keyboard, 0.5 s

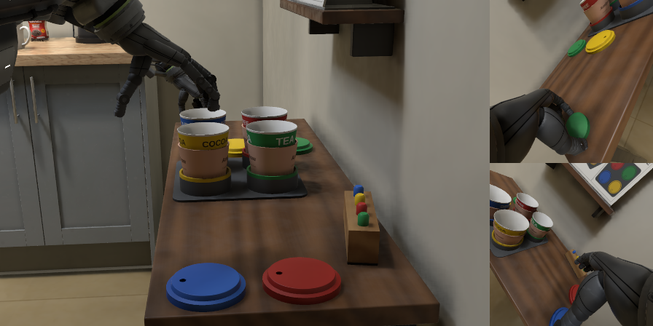R -106 168 770, 0 100 0, 94 0 34, 81, tips 13 -21 98, 18 99 98, 3 99 100, -10 99 97, -24 97 79. L -131 353 1494, 1 100 0, -95 1 31, 28, tips 13 -10 105, 13 -66 106, 5 -37 60, -8 -34 54, -18 -33 49. Base. Camera 370, 0 30 95, 100 1 0

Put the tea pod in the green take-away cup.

L> d8 r34 s22 x3
